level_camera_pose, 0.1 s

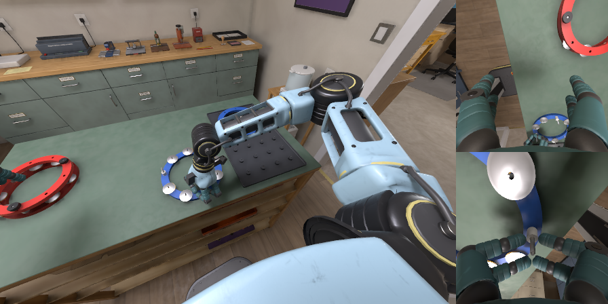R -89 479 230, -16 97 -15, 69 0 -72, 15, tips 19 -15 109, 19 16 109, -19 8 108, -19 -9 108. L -477 298 114, 0 100 0, -24 0 97, 112, tips 19 66 131, 19 -66 131, -19 -66 131, -19 66 131. Base. Head -26 49. Camera 497, 0 76 65, 100 0 0
R478620308484597485569500428015t500500500i500500500m500500500r500500500 L381575278500600500476500597112t500500500i500500500m500500500r500500500 B500500500 E500500

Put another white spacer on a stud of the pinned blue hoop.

R478613307484597485569500428026t500495501i500505500m500511501r500490501 L381574278
